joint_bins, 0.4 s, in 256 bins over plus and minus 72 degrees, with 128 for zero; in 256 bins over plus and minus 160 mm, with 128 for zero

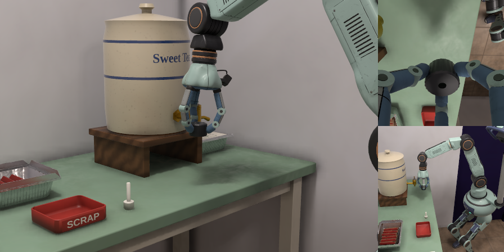R joints 27 11 95 13 65 -159, 428 -176 971, 5 11 -99, -60 80 6, 35, tips 0 -24 146, 24 13 146, -22 14 146. Torso joints 156. Base. Camera 20 963 1202, 35 -92 -19, -94 -35 0

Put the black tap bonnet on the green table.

124 139 139 131 105 127 36 128 128 128 128 128 128 128 128 127 128 128 128 128
